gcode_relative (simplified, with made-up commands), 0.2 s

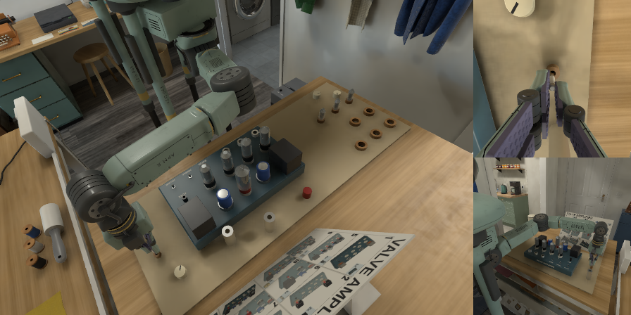R 570 -506 66, 0 0 -100, -21 -98 0, 5. Base. Camera 925 -458 655, -50 38 -77, 71 70 -12

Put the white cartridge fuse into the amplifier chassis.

G91 G1 X-5.2 Y16.0 Z34.1 A0.0 B-0.1 C2.7 S0.0
